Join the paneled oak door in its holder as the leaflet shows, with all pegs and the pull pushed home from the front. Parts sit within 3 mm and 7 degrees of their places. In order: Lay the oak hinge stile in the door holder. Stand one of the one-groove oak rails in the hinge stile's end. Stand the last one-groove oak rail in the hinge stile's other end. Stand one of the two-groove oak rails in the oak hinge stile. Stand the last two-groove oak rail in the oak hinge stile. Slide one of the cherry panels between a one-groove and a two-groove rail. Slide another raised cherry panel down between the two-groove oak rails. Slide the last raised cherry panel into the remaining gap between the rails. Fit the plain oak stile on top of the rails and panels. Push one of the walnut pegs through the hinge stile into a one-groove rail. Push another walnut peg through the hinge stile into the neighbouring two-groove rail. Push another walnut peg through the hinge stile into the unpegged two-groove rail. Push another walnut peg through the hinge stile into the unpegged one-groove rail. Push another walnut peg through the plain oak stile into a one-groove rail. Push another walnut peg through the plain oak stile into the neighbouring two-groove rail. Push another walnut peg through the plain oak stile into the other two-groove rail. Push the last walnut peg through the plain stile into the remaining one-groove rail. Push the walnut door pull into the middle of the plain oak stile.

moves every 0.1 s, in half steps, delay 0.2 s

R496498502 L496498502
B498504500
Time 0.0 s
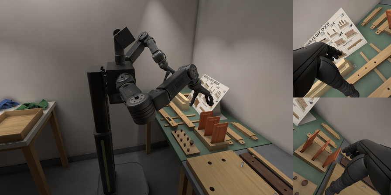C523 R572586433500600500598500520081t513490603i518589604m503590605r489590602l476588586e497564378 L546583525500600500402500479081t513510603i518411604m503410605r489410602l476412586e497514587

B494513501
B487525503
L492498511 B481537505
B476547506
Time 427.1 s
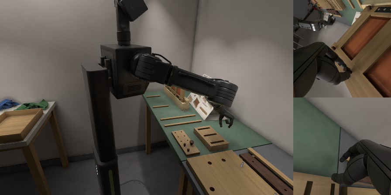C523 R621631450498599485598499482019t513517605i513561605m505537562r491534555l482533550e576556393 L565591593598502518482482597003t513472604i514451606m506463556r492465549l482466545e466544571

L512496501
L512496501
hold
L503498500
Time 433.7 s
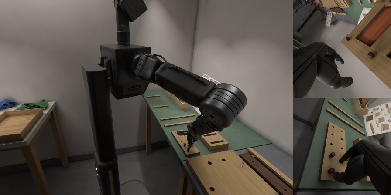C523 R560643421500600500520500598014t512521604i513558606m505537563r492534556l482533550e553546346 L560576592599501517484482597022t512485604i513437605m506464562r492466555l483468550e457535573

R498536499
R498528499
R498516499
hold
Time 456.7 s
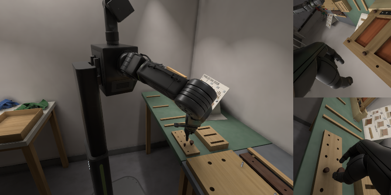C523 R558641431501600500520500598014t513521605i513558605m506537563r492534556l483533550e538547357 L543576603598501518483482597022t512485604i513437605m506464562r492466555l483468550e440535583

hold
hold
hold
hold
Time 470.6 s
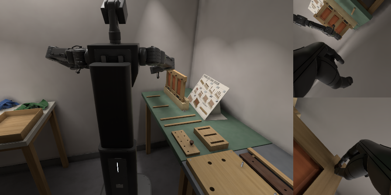C523 R552591651594500533467518593001t513530605i513551604m506538553r491536547l482535543e545557550 L375576628534501594408482534022t512485604i513437605m506464562r492466555l483468550e340535528

hold
R504500498
hold
Rt501512496
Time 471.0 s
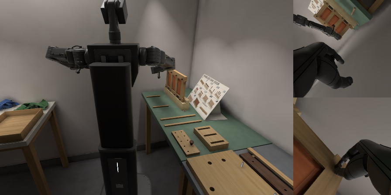C523 R554591651594501534466517593002t513530605i513551604m506538553r491536547l482535543e546557550 L375576628534501594408482534022t512485604i513437605m506464562r492466555l483468550e340535528

hold
hold
hold
R504500498
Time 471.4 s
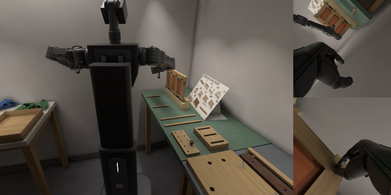C523 R554591651594501534466517593001t512530605i513551604m506538553r491536547l482535543e546557550 L375576628534501594408482534022t512485604i513437605m506464562r492466555l483468550e340535528

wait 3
R500500497t501509497i501492497
R498500496t500503499i500497499
Rt500499500i500501500
Rt500499500i500501500
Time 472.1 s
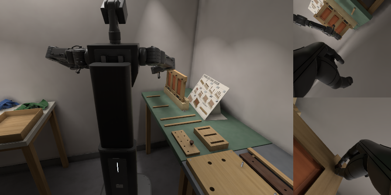C523 R554591651594501534466517593002t512530605i513551604m506538553r491536547l482535543e545557550 L375576628534501594408482534022t512485604i513437605m506464562r492466555l483468550e340535528

Rt500498500i500502500
R502498497t500498500i500502500
Rt501492500i500506500m500500501r500499501l500499501
Rt501485500i500511501m500499504l500500503
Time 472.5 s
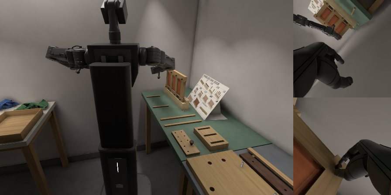C523 R553591651594501534466517593005t512528605i513554605m506538553r491536547l482535543e545557550 L375576628534501594408482534022t512485604i513437605m506464562r492466555l483468550e340535528

Rt501484499i500509500m500500505r500498505l500499503
Rt501486499i500504501m499500505r500499504l501499505
Rt501491499i500501500m499500505
Rr500500502l500500502
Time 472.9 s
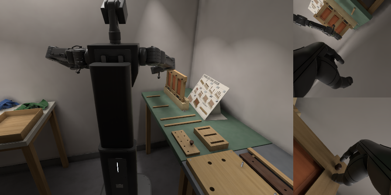C523 R553591651594501534466517593025t513513604i513563605m506538558r491534551l482534546e545557550 L375576628534501594408482534022t512485604i513437605m506464562r492466555l483468550e340535528

R498498496t500498500m500499503r500500502l500500501
R492498494t500501500l500500501
R483498492t500503500r500500502l501499502
R474500491t500505501l500500501
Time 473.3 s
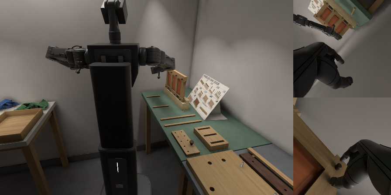C523 R553591651594501534466517593029t513509604i513563605m505537562r491534553l482534549e545557550 L375576628534501594408482534022t512485604i513437605m506464562r492466555l483468550e340535528

R473502493t499506501i499495500r500500502l500499501
R479502494t499505501
R488500496t500505500i500495500
Rt500505500i500495500
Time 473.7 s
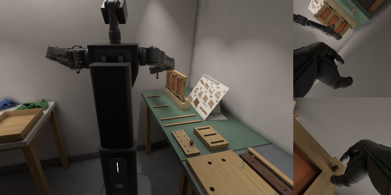C523 R549591651594501534466517593021t513514605i512560605m505537562r491534555l482533550e544558550 L375576628534501594408482534022t512485604i513437605m506464562r492466555l483468550e340535528

Rt500505500i500495500
Rt500504500i500495500
Rt500505500i501495500
Rt500505500i501495500
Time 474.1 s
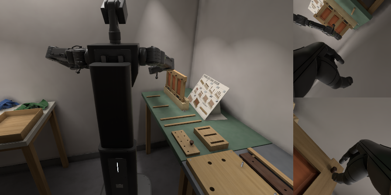C523 R548591650594501534466517593013t513520605i513555605m505537562r491534555l482532550e544558550 L375576628534501594408482534022t512485604i513437605m506464562r492466555l483468550e340535528

Rt500505500i501495500
Rt499505500i500495500
Rt499505500i500495500
Rt500505500i500495500
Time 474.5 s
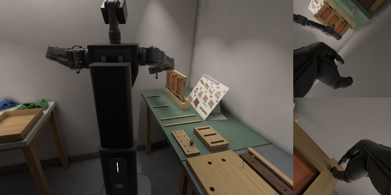C523 R548591651594501534466517593005t513525605i514549606m505537562r491534555l482532550e544558550 L375576628534501594408482534022t512485604i513437605m506464562r492466555l483468550e340535528

Rt500505500i500494500
R504498498t500505500
R507498498t500505500
R510498500t500506500i500499500
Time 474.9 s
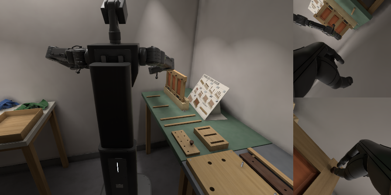C523 R548591651594501534466517593000t512531605i514543606m505537562r491534555l482532550e544558550 L375576628534501594408482534022t512485604i513437605m506464562r492466555l483468550e340535528

R513498500t501505499i501497499
R513498500t501506498i501495498m500500498r500500498l501501498
R514498498i501495498
R511498498i500495498m500500497r500500497
